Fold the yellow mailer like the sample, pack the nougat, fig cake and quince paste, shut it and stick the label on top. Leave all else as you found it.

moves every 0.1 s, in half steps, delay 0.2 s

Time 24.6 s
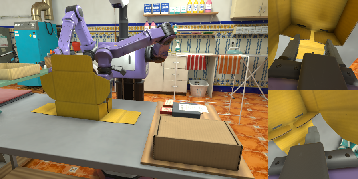C516 R396570469493587451452454425000e404462555 L465574459500600500523500597066e539495491

R449514519506538475500
R450514518506540475500
R449514519507540476500
R449514519507540476500
R449514519507538476500
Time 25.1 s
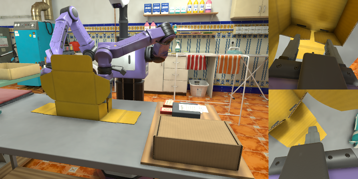C516 R385572473497590456425469441000e394465557 L465574459500600500523500597066e539495491

R450514518506538475500
R450514518506538475500
R452514519506538475500
R450512518504540476500
R452514519506540477500
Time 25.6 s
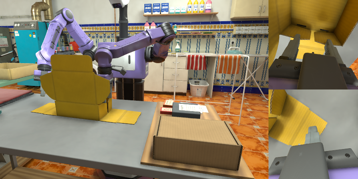C516 R375575478502592460408487464000e385468560 L465574459500600500523500597066e539495491

R450514518506540477500 L506520503
R455518517506540477500 L511520503
R462528512504540482500 L516520502
R472540508501544487500 L518520502
R484552504501544493500 L516520502
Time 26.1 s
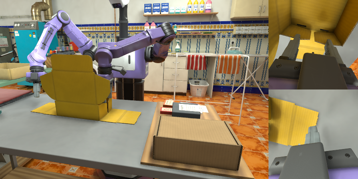C516 R365579482506592462400504493000e379471562 L466574459500600500523500597066e540495491

R493558501500544497500
R496554499500538500500
R496544499500530500500
R496528499500518500500
hold
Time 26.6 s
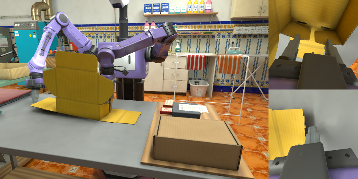C516 R363589482498592462403507522000e382474553 L468575459500600500523500597066e541495491

hold
R501500499
hold
hold
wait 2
R500500497
